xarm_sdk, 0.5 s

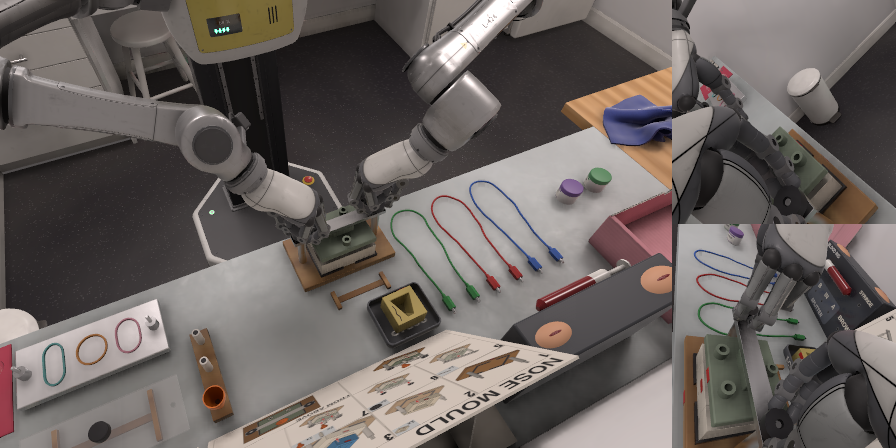R 592 -73 113, -2 1 -100, 62 78 0, 21, tips 15 31 134, 26 69 136, 6 68 135, -11 46 61. L 590 79 113, 1 0 -100, 23 97 0, 21, tips 15 -31 134, 26 -68 135, 7 -69 135, -11 -47 60. Base. Camera 1002 -200 716, -53 26 -81, 42 91 1
right.set_servo_cartesian([592.1, -72.7, 113.4, 179.9, -1.3, 141.7])
right.set_gripper_position(173)
right.move_thumb(15.4, 31.2, 134.0)
right.move_index(25.7, 69.0, 135.8)
right.move_middle(6.4, 68.0, 135.0)
right.move_ring(-10.7, 45.8, 60.6)
left.set_servo_cartesian([590.5, 78.7, 112.8, 179.7, 0.3, 166.6])
left.set_gripper_position(175)
left.move_thumb(15.3, -30.8, 134.1)
left.move_index(25.9, -67.5, 135.4)
left.move_middle(6.8, -69.0, 135.4)
left.move_ring(-10.6, -46.6, 60.3)
base.move(0.0, 0.0, 0.0)

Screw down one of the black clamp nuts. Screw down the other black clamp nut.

right.set_servo_cartesian([591.3, -71.5, 113.4, 179.2, -1.2, 82.7])
right.set_gripper_position(52)
right.move_thumb(15.3, 38.9, 132.0)
right.move_index(24.7, 64.8, 134.7)
right.move_middle(6.5, 64.7, 133.9)
right.move_ring(-10.7, 45.4, 60.8)
left.set_servo_cartesian([590.6, 78.3, 112.9, 179.7, 0.1, 108.6])
left.set_gripper_position(50)
left.move_thumb(15.3, -39.6, 132.0)
left.move_index(24.9, -62.3, 134.4)
left.move_middle(6.8, -64.9, 134.4)
left.move_ring(-10.6, -46.9, 60.3)
base.move(-0.1, -0.1, 0.0)
